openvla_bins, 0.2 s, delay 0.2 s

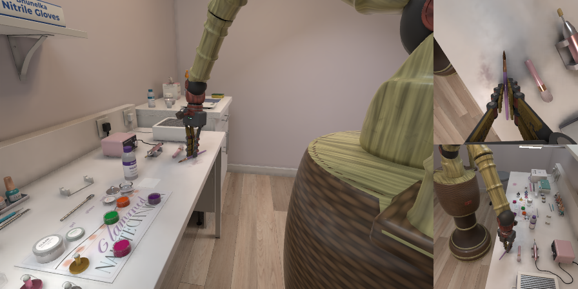R -101 34 936, -7 96 27, -80 -21 56, 10. Camera 373, 0 -94 -34

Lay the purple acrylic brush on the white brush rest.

124 114 123 128 128 128 13
